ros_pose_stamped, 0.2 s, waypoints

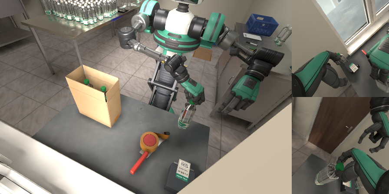R 442 227 311, -1 18 -98, 6 98 18, 21, tips 16 28 124, 24 62 125, 8 65 126, -10 41 57, -22 41 52. L 514 335 404, 11 -12 -99, -96 23 -14, 54, tips 15 -12 124, 24 -82 125, 6 -81 125, -10 -40 66, -22 -39 59. Base. Camera 973 163 792, -66 -23 -72, -40 91 8
right_pose: {position: {x: 0.4415, y: 0.2273, z: 0.3114}, orientation: {x: -0.029, y: -0.995, z: -0.091, w: 0.006}}
right_gripper: {position: 0.0207}
right_thumb: {thumb_x: 0.0158, thumb_y: 0.0279, thumb_z: 0.1240}
right_index: {index_x: 0.0243, index_y: 0.0622, index_z: 0.1248}
right_middle: {middle_x: 0.0076, middle_y: 0.0650, middle_z: 0.1255}
right_ring: {ring_x: -0.0101, ring_y: 0.0415, ring_z: 0.0568}
right_little: {little_x: -0.0217, little_y: 0.0415, little_z: 0.0516}
left_pose: {position: {x: 0.5139, y: 0.3350, z: 0.4041}, orientation: {x: -0.614, y: 0.785, z: -0.081, w: 0.008}}
left_gripper: {position: 0.0542}
left_thumb: {thumb_x: 0.0153, thumb_y: -0.0123, thumb_z: 0.1241}
left_index: {index_x: 0.0237, index_y: -0.0818, index_z: 0.1250}
left_middle: {middle_x: 0.0060, middle_y: -0.0812, middle_z: 0.1253}
left_ring: {ring_x: -0.0100, ring_y: -0.0404, ring_z: 0.0658}
left_little: {little_x: -0.0216, little_y: -0.0391, little_z: 0.0591}
base: {forward: 0.0000, left: 0.0000, turn_left: 0.000}

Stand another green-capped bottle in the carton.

right_pose: {position: {x: 0.4736, y: 0.1238, z: 0.3780}, orientation: {x: -0.053, y: -0.995, z: -0.088, w: 0.008}}
right_gripper: {position: 0.0059}
right_thumb: {thumb_x: 0.0177, thumb_y: 0.0569, thumb_z: 0.1130}
right_index: {index_x: 0.0213, index_y: 0.0492, index_z: 0.1198}
right_middle: {middle_x: 0.0051, middle_y: 0.0489, middle_z: 0.1185}
right_ring: {ring_x: -0.0102, ring_y: 0.0421, ring_z: 0.0561}
right_little: {little_x: -0.0212, little_y: 0.0407, little_z: 0.0524}
left_pose: {position: {x: 0.5126, y: 0.3349, z: 0.4050}, orientation: {x: -0.614, y: 0.785, z: -0.083, w: 0.005}}
left_gripper: {position: 0.0544}
left_thumb: {thumb_x: 0.0154, thumb_y: -0.0124, thumb_z: 0.1242}
left_index: {index_x: 0.0239, index_y: -0.0820, index_z: 0.1252}
left_middle: {middle_x: 0.0060, middle_y: -0.0811, middle_z: 0.1254}
left_ring: {ring_x: -0.0100, ring_y: -0.0404, ring_z: 0.0660}
left_little: {little_x: -0.0212, little_y: -0.0393, little_z: 0.0585}
base: {forward: 0.0000, left: 0.0005, turn_left: 0.000}
